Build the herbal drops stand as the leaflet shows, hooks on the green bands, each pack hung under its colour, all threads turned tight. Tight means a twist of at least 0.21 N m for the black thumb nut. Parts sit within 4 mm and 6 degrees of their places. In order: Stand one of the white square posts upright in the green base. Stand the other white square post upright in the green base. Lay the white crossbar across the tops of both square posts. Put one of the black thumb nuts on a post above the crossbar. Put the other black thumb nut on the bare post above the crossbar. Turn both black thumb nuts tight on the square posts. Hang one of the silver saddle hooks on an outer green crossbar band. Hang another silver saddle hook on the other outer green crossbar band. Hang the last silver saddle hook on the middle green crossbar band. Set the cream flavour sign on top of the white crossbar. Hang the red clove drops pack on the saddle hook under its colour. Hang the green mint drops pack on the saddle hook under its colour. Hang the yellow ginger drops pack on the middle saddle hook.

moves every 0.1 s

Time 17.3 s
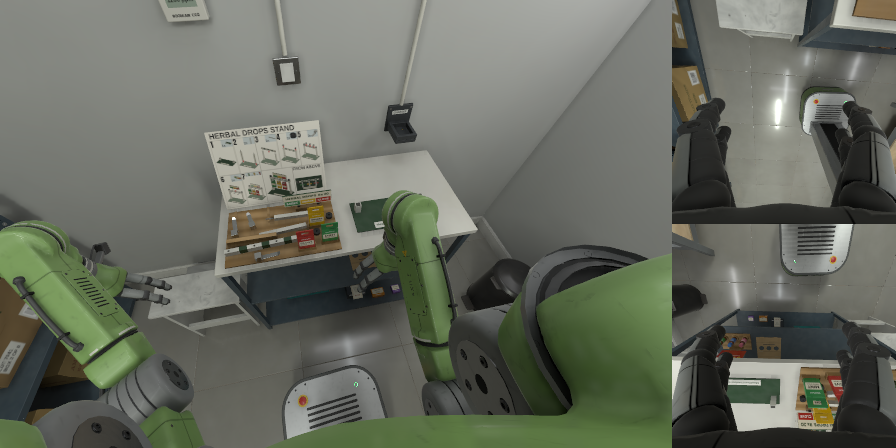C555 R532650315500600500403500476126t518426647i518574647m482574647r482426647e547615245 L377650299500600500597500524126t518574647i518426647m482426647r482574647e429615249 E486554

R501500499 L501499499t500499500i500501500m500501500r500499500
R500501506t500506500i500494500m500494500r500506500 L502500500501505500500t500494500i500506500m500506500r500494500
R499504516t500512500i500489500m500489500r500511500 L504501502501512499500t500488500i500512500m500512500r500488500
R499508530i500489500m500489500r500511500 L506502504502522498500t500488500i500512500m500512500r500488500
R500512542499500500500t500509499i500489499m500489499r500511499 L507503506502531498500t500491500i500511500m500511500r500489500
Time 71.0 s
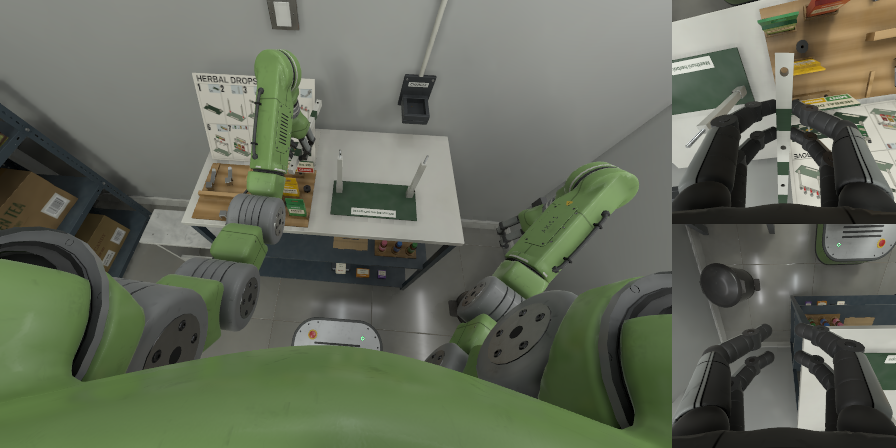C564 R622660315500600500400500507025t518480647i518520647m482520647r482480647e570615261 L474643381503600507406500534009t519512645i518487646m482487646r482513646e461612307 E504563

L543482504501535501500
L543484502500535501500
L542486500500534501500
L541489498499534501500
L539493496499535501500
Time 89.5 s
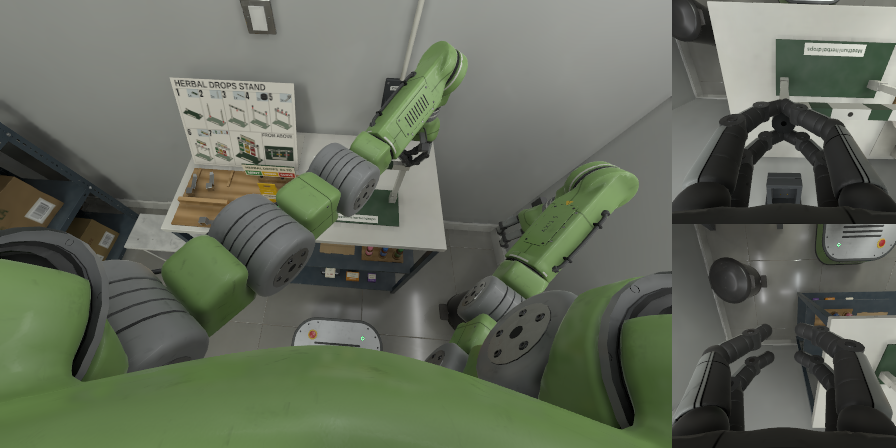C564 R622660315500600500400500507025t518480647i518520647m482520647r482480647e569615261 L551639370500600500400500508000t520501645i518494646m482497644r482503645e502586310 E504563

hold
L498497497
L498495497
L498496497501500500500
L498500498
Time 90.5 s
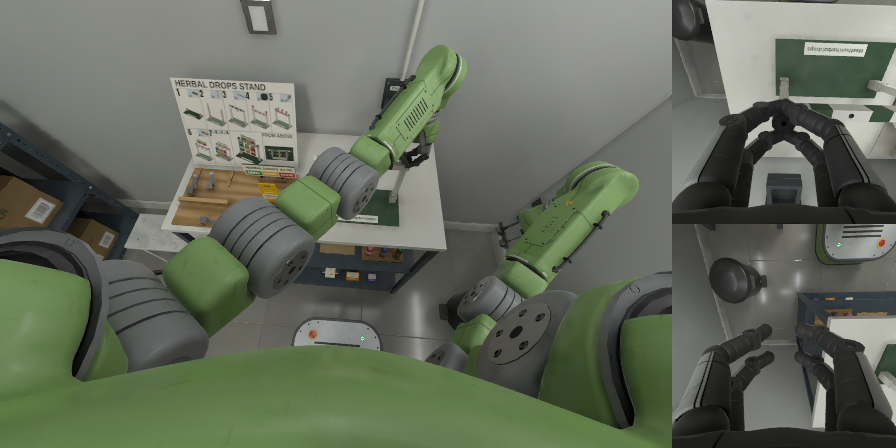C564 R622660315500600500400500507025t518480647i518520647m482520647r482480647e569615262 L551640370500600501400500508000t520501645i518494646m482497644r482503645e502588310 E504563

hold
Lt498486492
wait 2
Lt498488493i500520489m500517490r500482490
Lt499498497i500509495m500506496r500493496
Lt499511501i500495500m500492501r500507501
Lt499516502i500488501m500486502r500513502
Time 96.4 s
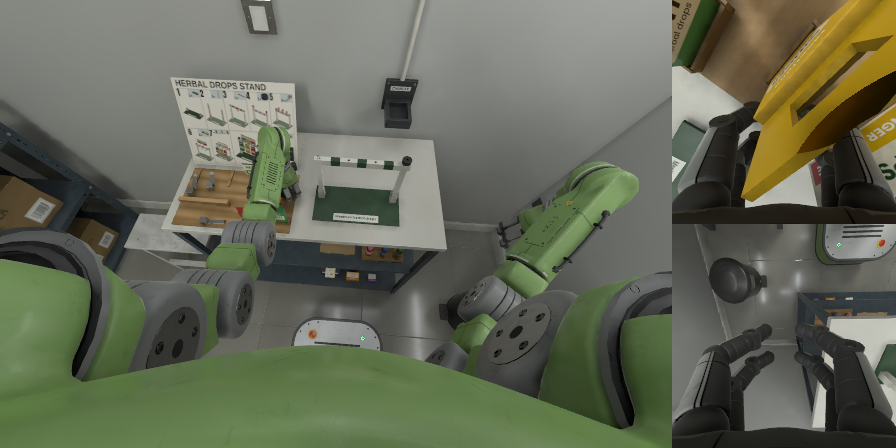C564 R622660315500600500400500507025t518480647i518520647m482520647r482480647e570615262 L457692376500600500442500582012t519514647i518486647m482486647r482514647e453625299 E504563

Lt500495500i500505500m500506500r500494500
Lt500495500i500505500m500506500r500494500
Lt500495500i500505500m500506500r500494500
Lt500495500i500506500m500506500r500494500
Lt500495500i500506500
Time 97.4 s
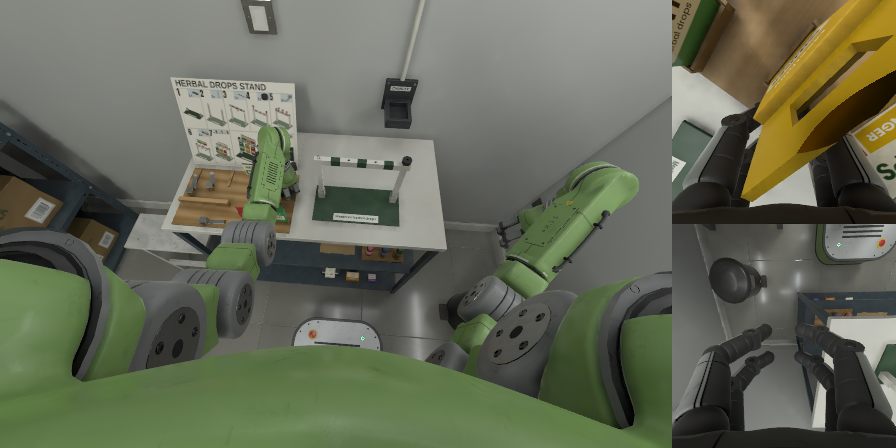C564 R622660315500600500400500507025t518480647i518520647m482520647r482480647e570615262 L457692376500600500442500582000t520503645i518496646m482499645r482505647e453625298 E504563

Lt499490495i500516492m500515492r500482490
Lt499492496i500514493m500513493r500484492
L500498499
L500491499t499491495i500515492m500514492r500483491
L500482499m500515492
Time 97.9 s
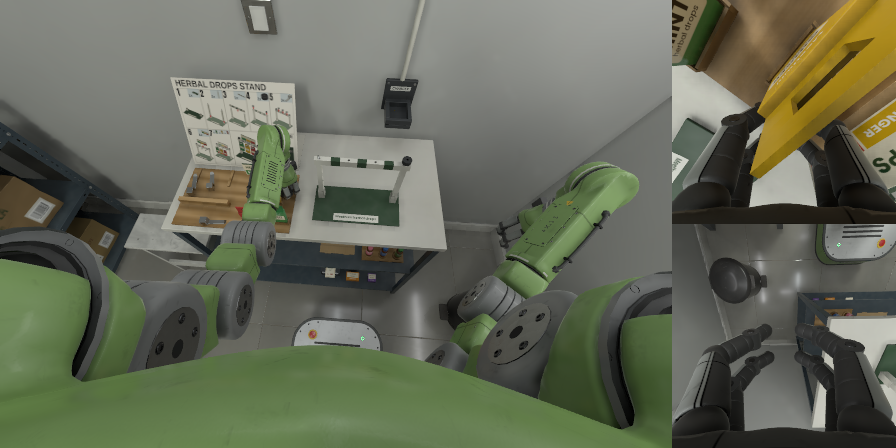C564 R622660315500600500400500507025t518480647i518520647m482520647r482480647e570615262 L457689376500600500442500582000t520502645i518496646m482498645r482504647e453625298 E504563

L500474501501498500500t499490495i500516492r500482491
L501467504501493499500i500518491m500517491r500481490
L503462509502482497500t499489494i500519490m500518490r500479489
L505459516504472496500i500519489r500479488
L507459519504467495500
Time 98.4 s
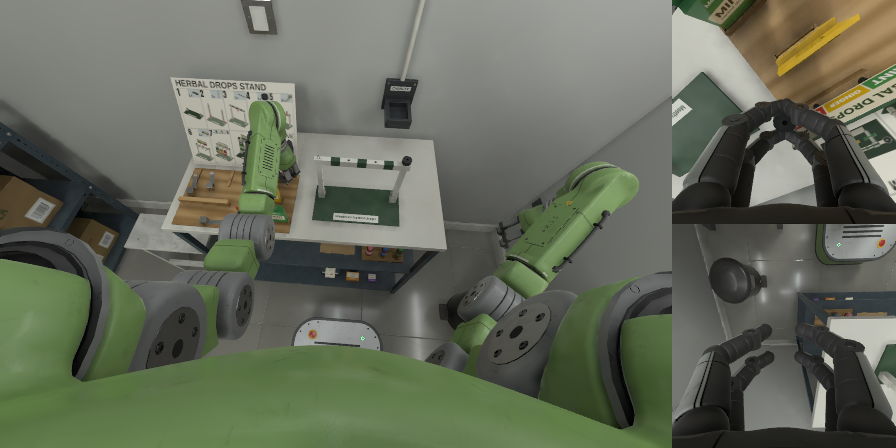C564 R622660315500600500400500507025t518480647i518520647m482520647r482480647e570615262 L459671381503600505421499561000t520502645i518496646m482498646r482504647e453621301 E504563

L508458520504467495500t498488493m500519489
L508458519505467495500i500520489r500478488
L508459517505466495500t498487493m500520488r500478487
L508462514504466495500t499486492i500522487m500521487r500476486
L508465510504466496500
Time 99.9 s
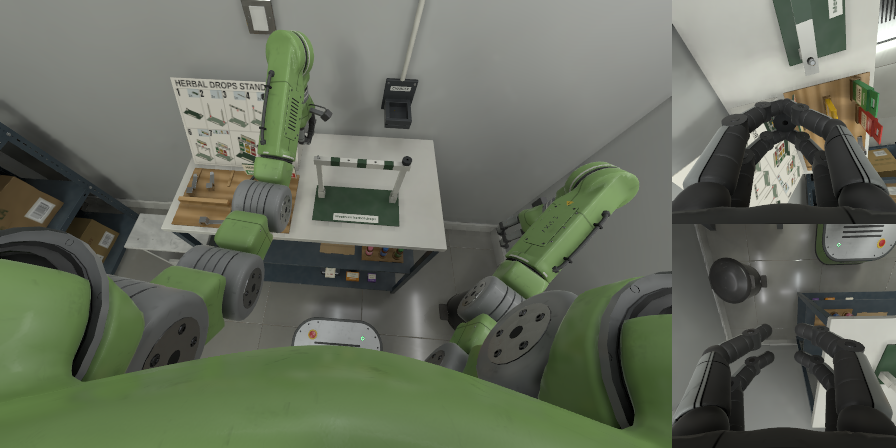C564 R622660315500600500400500507025t518480647i518520647m482520647r482480647e570615262 L476636387497599512467510406000t520502645i518496646m482498645r482504647e463608311 E504563

L514493488497466496500
L515494486496466496500
L517497482495467496500
L518500480495469497500
L514501482496475498500
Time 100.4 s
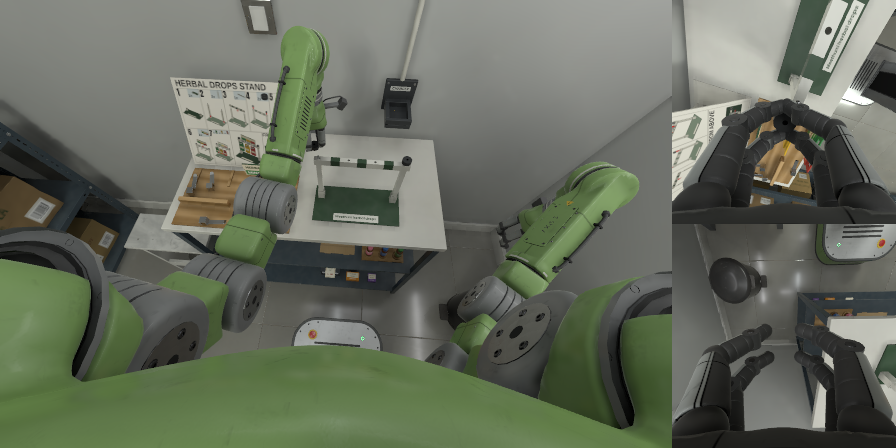C564 R622660315500600500400500507025t518480647i518520647m482520647r482480647e570615262 L485635379498600503525503403000t520502645i518496646m482498645r482504647e467603309 E504563

L510501486497482498500
Re501501501 L505500492498490499500e501492496
Le500494500
hold
hold
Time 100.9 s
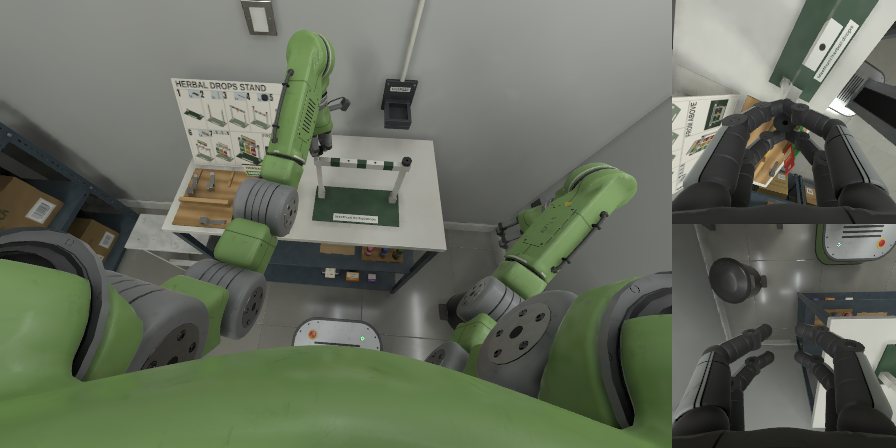C564 R622660315500600500400500507025t518480647i518520647m482520647r482480647e570616262 L487636376499600500537501407000t520502645i518496646m482498645r482504647e468601307 E504563

hold
hold
L498499498
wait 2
L498500499
hold
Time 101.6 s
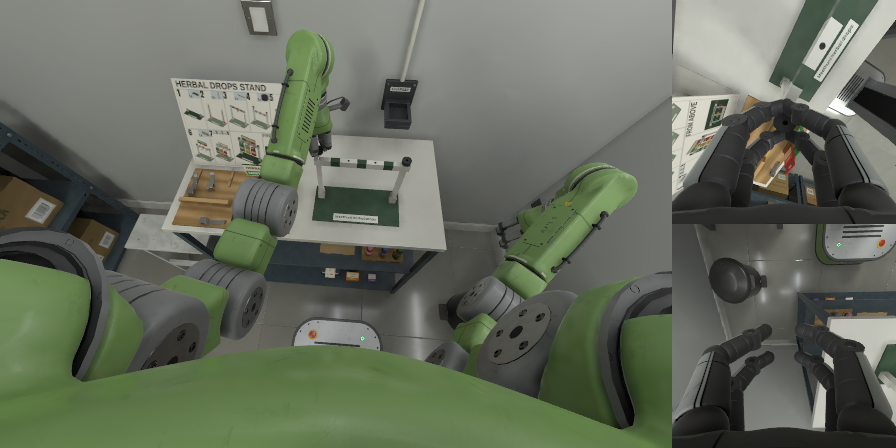C564 R622660315500600500400500507025t518480647i518520647m482520647r482480647e570616262 L487636376499600500537501407000t520502645i518496646m482498645r482504647e467601307 E504563

hold
L498500499500500499500
L497502498499500498500
L497504498
L498505498
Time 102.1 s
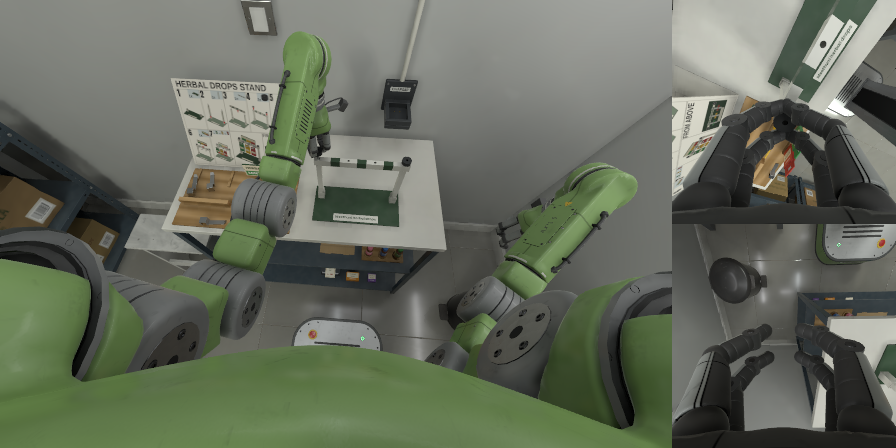C564 R622660315500600500400500507025t518480647i518520647m482520647r482480647e570616262 L486637376501600499537499407000t520502645i518496646m482498645r482505647e467602307 E504563

L499505499
L499505499
L499505499
L499505498
L499507498r500475485
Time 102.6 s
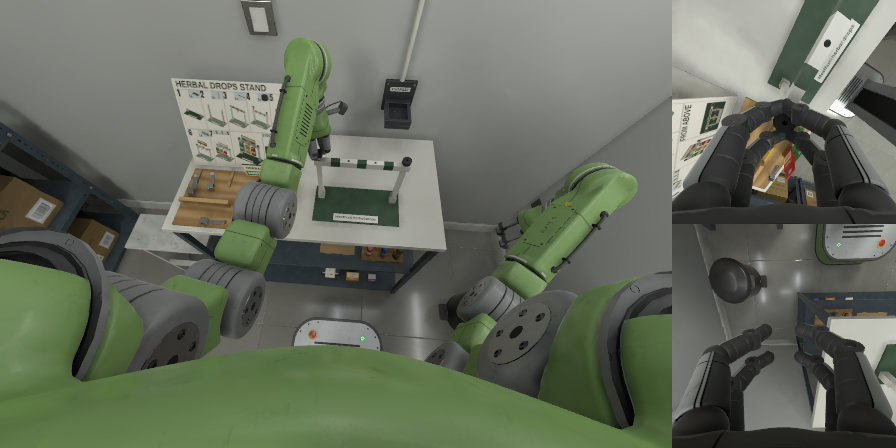C564 R622660315500600500400500507025t518480647i518520647m482520647r482480647e570616262 L486640377501600500537499407000t520502645i518496646m482498645r482505647e467604307 E504563

L498508498
Le500494499
hold
hold
hold
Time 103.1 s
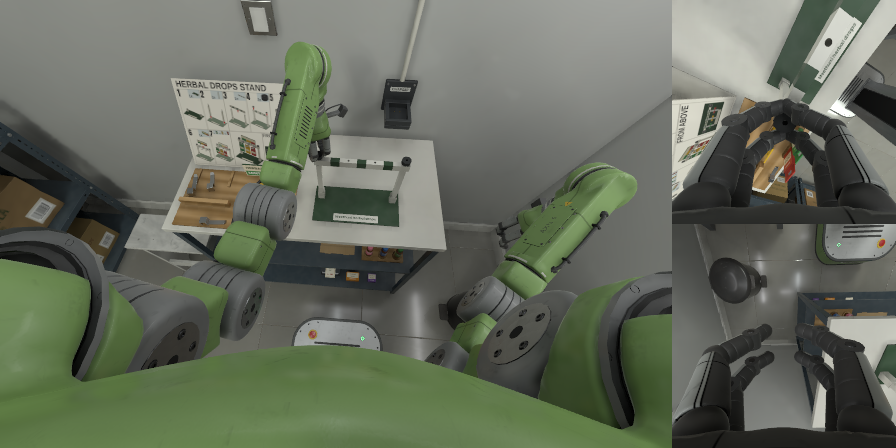C564 R622660315500600500400500507025t518480647i518520647m482520647r482480647e570616262 L486641376501600499537499407000t520502645i518496646m482498645r482505647e466604306 E504563

hold
hold
R497494504500493500500t500502499i500497499m500497499r500503499
R494487510500484500500t500506498i500491497m500491497r500510497
R491479517501475500500t500502499i500496499m500496499r500504499
R489475522501469500500t500506498i500491497m500491497r500509497
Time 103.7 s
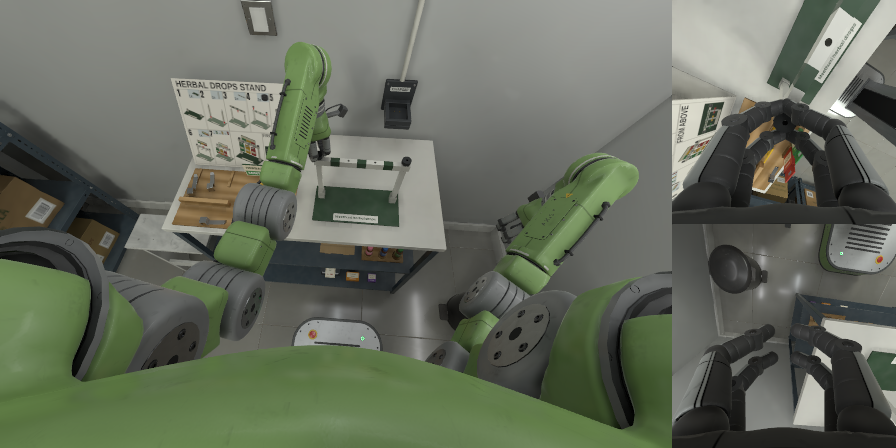C564 R620656320500600500401500487015t518484645i518515645m482515645r482486645e570613264 L486641376501600499537499407000t520502645i518496646m482498645r482505647e466604306 E504563

R487472525500465499500t500497502i500504502m500504502r500495502
R485471526500464499500i500505502m500505502
R480472527500463500500t500496502
R475475527500463500500
R471481526500463500500
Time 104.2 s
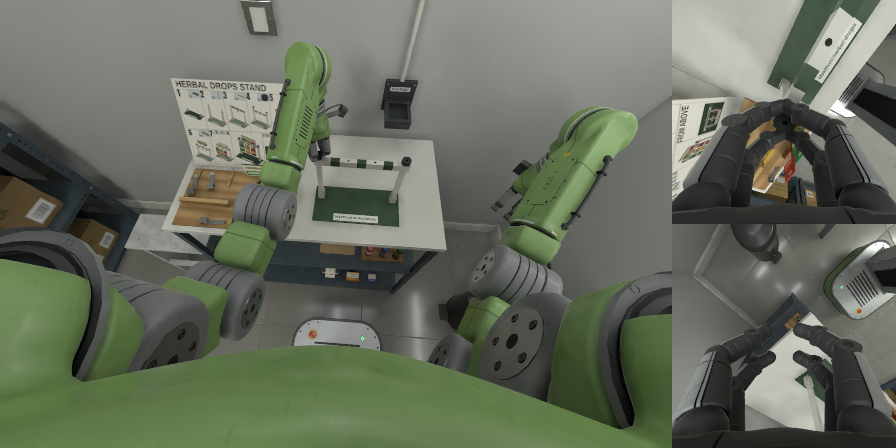C564 R612642334500600500430500429022t518481647i518518647m482518647r482482647e570600272 L486641376501600499537499407000t520502645i518496646m482498645r482505647e466604306 E504563

R468487524500464500500e493493514
R466491522500464500500e492498513
R465493521501464501500
R464494520501463501500
R463496519500463500500e489496510
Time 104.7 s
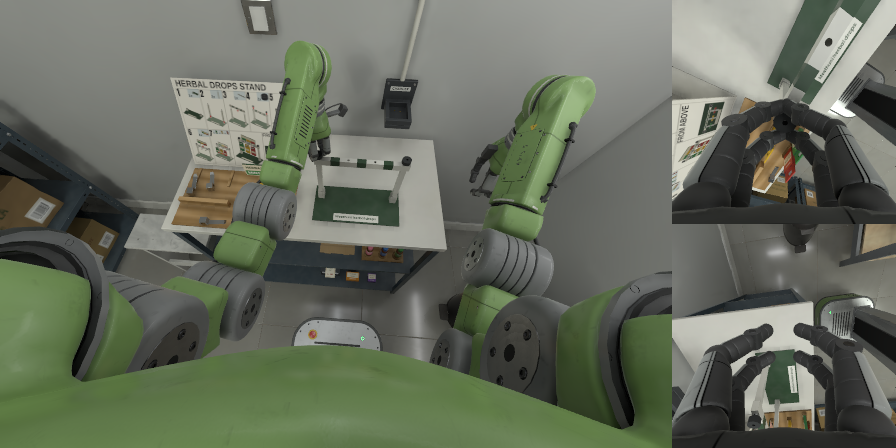C564 R595637346500600500489500401022t518481647i518519647m482519647r482481647e565596278 L486641376501600500537499407000t520502645i518496646m482498645r482505647e467604306 E504563

R463496518500464500500e489497512
R464496518500464500500
R464496518501463500500
R465497518501463501500
R465497518500464501500e490496515
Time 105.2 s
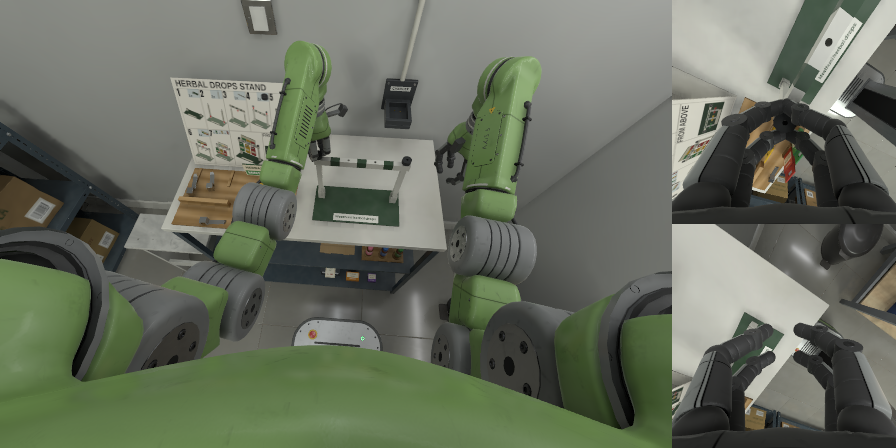C564 R576635356500600500553500415022t518481647i518519647m482519647r482481647e559593283 L486641376501600500537499407000t520502645i518496646m482498645r482505647e467604306 E504563

R466496517500464500500e494500511 Le500496501
R466496517501464500500
R467496517501464500500
R468497516500465500500
R470496515500467500500
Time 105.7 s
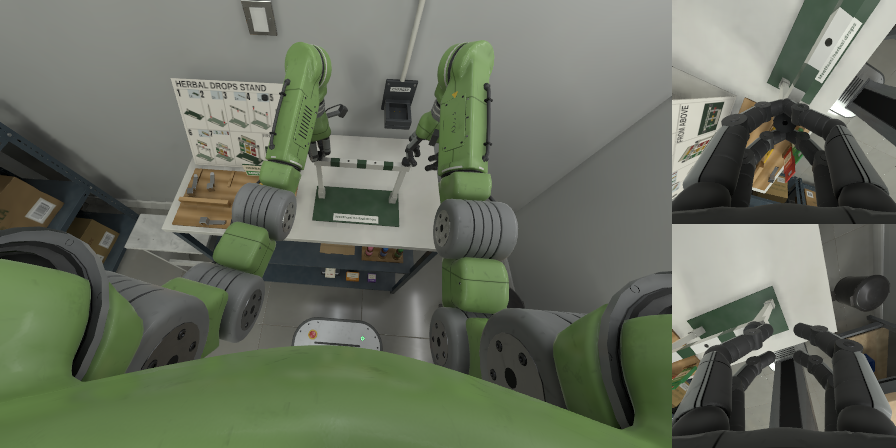C564 R559634366501600500594499466022t518481647i518519647m482519647r482481647e553590291 L486641376501600499537499407000t520502645i518496646m482498645r482505647e467603306 E504563

R476497512500474501500
R484498508501482501500e494499509
R492499503501491501500e497502505
Re499502503
hold
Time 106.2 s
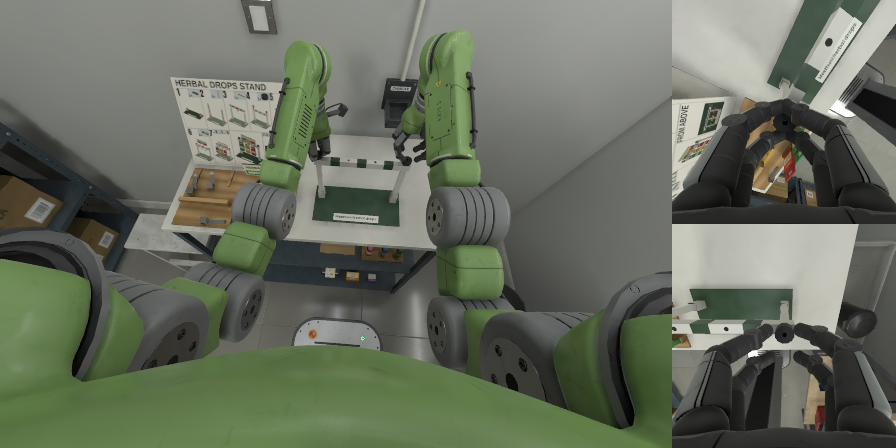C564 R551633370500600500600500494022t518481647i518519647m482519647r482481647e550588294 L486641376501600499537499407000t520502645i518496646m482499645r482505647e467603305 E504563

hold
R500502499500492500500
R500505499500483499500
R501506499500478499500
R501507499500479500500
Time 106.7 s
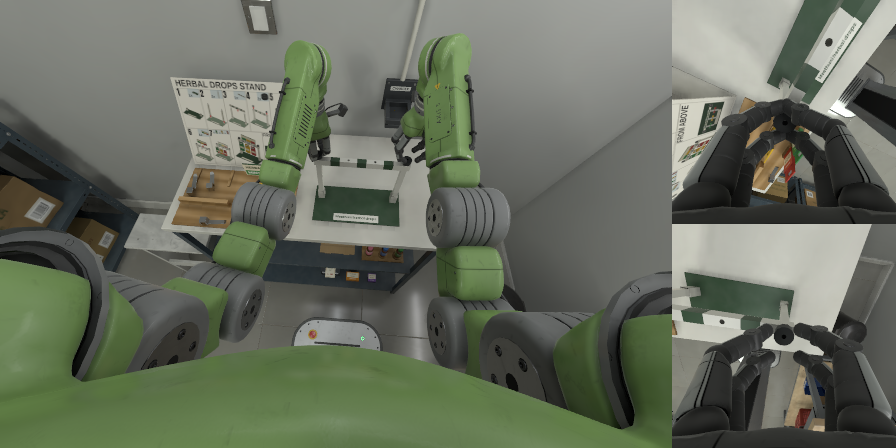C564 R552635370501600500599499514022t518481647i518519647m482519647r482481647e550588294 L486641376501600499537499407000t520502645i518496646m482499645r482505647e467603306 E504563

R501508499500485500500
R500510498500491500500
R499511499
R499510499t500503500i500497500m500497500r500503500
R500505499t500506500i500495500m500495500r500505500
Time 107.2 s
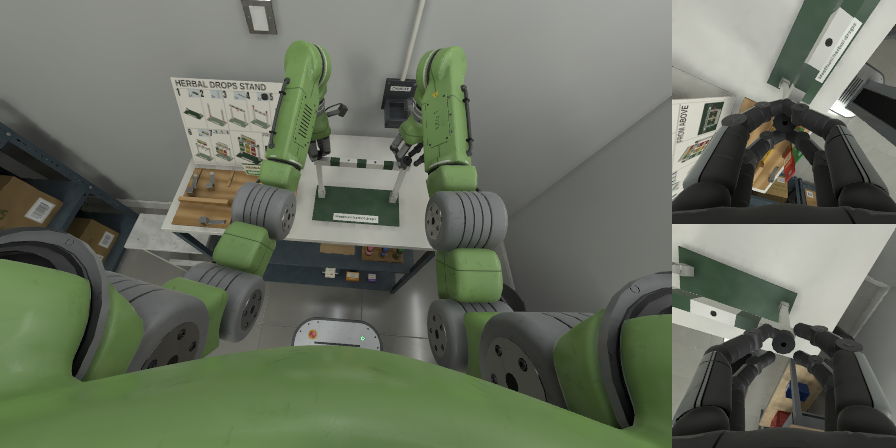C564 R552640370500600500596500529021t518481647i518519647m482519647r482481647e550590293 L486641376501600499537499407000t520502645i518496646m482499645r482505647e467603306 E504563

Ri500495500m500495500r500505500
Rt500506500i500495500m500495500r500505500
Rt500506500i500495500m500495500r500505500
Rt500506500i500495500m500495500r500505500 Lt498486492
Rt500501500i500495500m500495500r500506500
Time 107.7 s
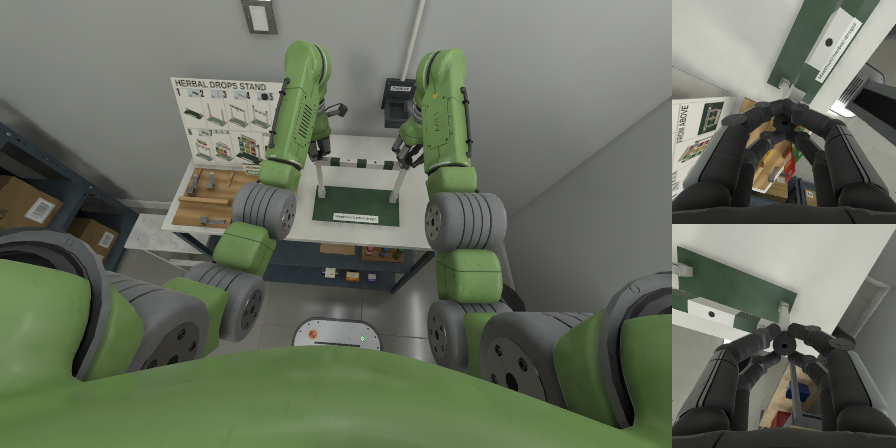C564 R552641370500600500596500529006t518490647i518512647m482511647r482489647e550590293 L486641376501600499537499407000t520502645i518496646m482498645r482505647e467603306 E504563

Ri500494500m500495500r500506500
Ri500499499m500494499r500506499
Rt500507497i500494497m500494497r500506497
Rt500515494i500484492m500486493r500515492
Rt500520491i500476487m500479488r500522487
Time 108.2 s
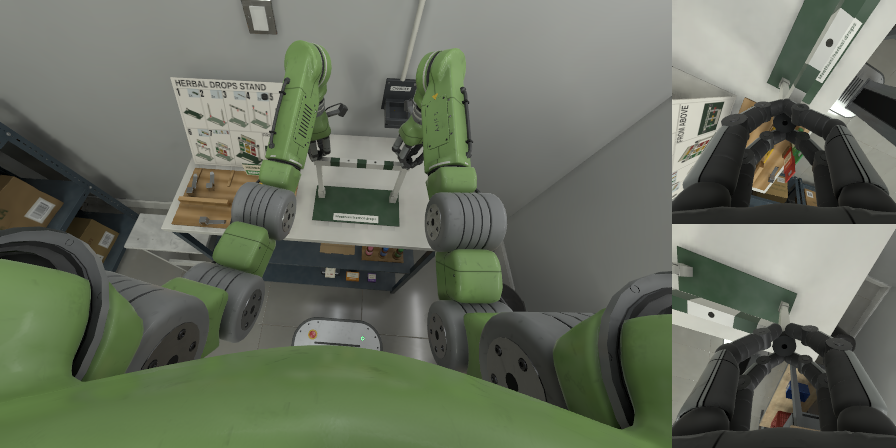C564 R552641370500600500596500529000t519492646i518508646m482506646r482493646e550590293 L486641376501600499537499407000t520503645i518496646m482499645r482505647e467603306 E504563

Rt500516492m500479488r500522487
Rt499514493i500476487m500478488r500523487
Rt499515491i500474485m500477486r500525485
hold
Rm500477486r500526485
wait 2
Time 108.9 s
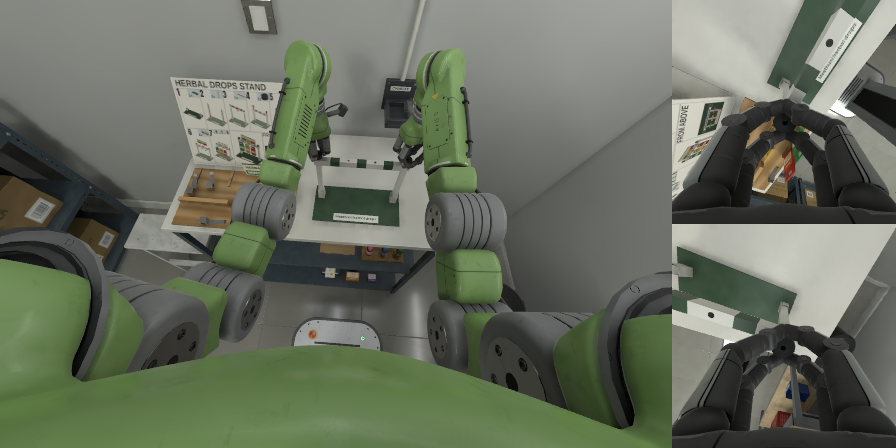C564 R552641370500600500596500528000t519498644i518504645m482505645r482494646e550590293 L486641376501600499537499407000t520502645i518496646m482499645r482505647e467603305 E504563

hold
R499499499
hold
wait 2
R500499498500521500500t499513493i500478487r500525485 L500500498500522500500
R500499498500543500500t499512493i500479488m500478487r500524486 L501500497501543500500
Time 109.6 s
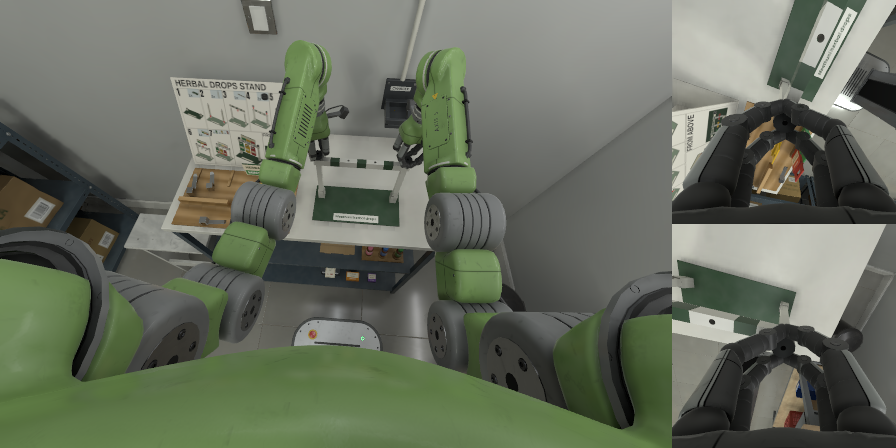C564 R552640370500600500600500509000t519498644i518504645m482505645r482494646e550591293 L487641376501600499517499402000t520502645i518496646m482499645r482505647e467602305 E504563

R500500499500554500500 L501501497501553500500
R500500499500555500500t499512494m500479488 L500501498501554500500
R500499499500555500500r500523487 L499500498500554500500
R499499499500554500500i500480489 L499500498500554500500
R499500499500554500500 L499501499500553500500e499489499
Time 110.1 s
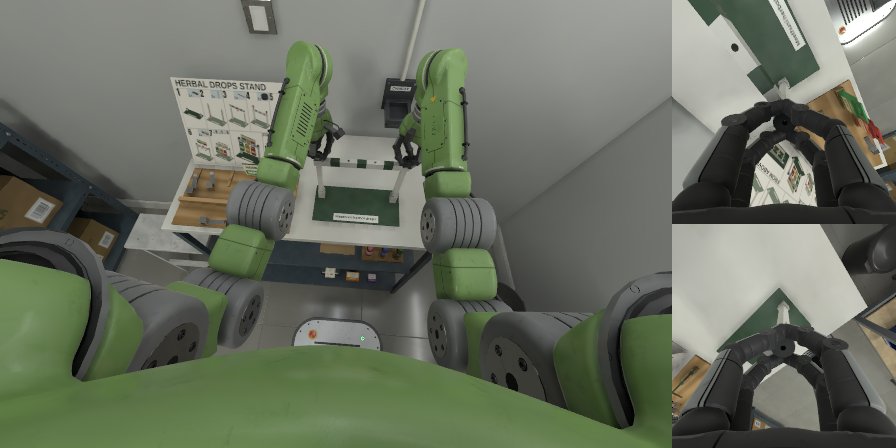C564 R552640370500600500562500422000t519498644i518504645m482505645r482494646e551596294 L487641376500600500429500430000t520502645i518496646m482499645r482505647e466598303 E504563

R499499499500554499500 L499501499500553500500
R500499498500555499500 L499501498500553500500
R500500498501555500500i500479488e500506503 L499501498500553500500e500497500
R500500499500554500500 L499501498500553500500
R499499499500554500500 L499501499500553500500
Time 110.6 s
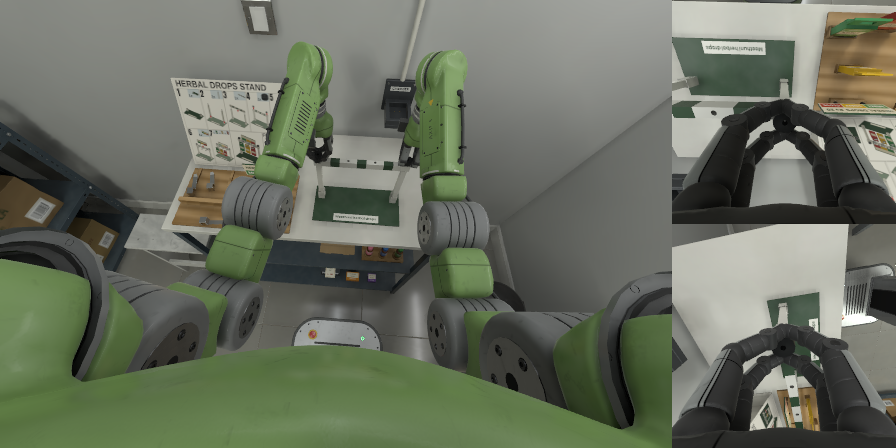C564 R552641370500600500469500405000t519498644i518504645m482505645r482494646e550601295 L487641376500600500402500518000t520502645i518496646m482499645r482505647e466595303 E504563

R499499499500554500500 L499501499500553500500e499487499
R499500499500554500500 L499501499500553500500
R500499499500554500500 L499501498500553500500e500497500
R500499499500555500500 L499500498500554500500
R500500499500555500500e500504504 L499501499500553500500e500501502
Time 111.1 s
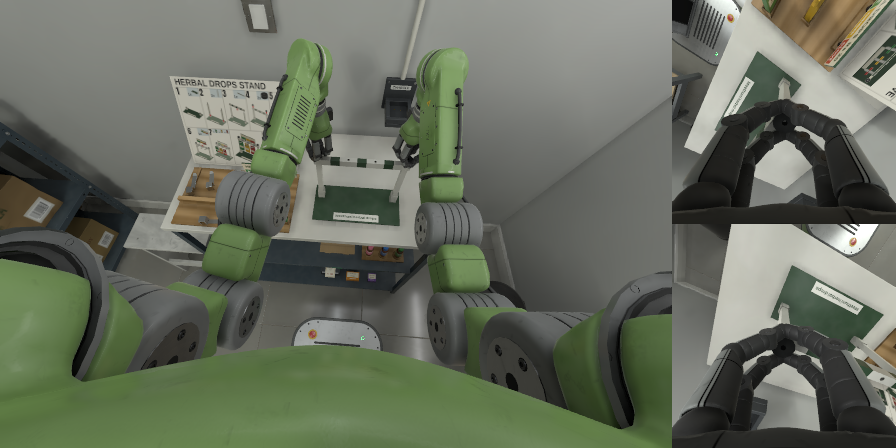C564 R552640370500600500403500474000t519498645i518504645m482505645r482494646e550605297 L487640376500600500459500591000t520502645i518496646m482499645r482505647e466590302 E504563

R500498500500554500500e500498502 L499501499500553500500e500503502
R500499498500554500500 L499501498500553500500
R500498498500555500500 L499501498500553500500
R500499499500555500500 L499501499501553500500
R499499499500554500500 L499501499501553500500
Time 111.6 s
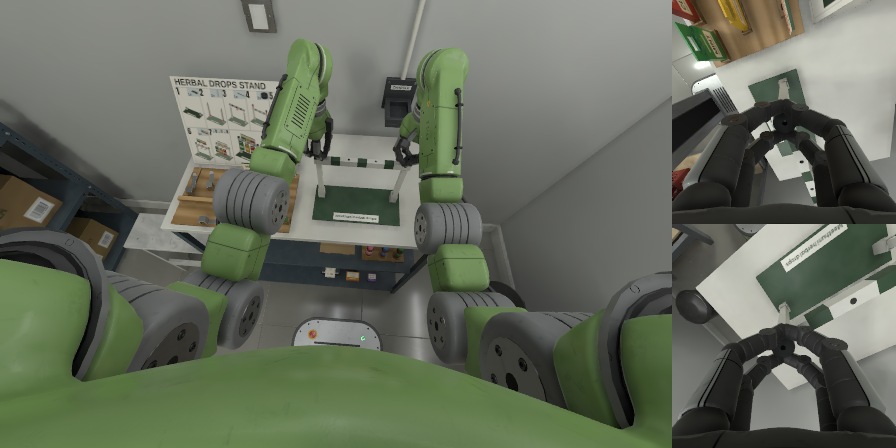C564 R552640370500600500425500566000t519498645i518504645m482505645r482494646e551605297 L487640376500600500551500586000t520502645i518496646m482499645r482505647e466588302 E504563

R499499499500554500500e500484497 L499501499500554500500e501510504
R499498499500555500500 L499501499500554500500
R499498499501555500500e500497501 L499501498500553500500e500507502
R500500498501555500500 L499501498500553500500
R500499498500555500500e500505502 L499501499500553500500e500502502
